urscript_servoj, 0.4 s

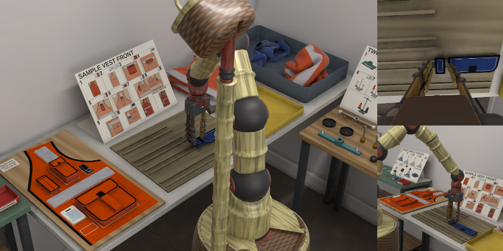R joints 25 11 27 101 0 41 -25, 503 -223 55, 0 0 -100, -1 -100 0, 46. Torso joints 119. Base. Camera -856 1086 1450, 60 -55 -58, -68 -74 1
servoj([0.4437, 0.1990, 0.4697, 1.7544, 0.0057, 0.7150, -0.4409])
rq_move(166)
set_torso([0.119])
set_base([0.000, 0.000, 0.0000])

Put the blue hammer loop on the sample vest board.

servoj([0.4452, 0.2132, 0.4832, 1.7543, 0.0078, 0.6853, -0.4444])
set_base([0.000, 0.000, 0.0001])
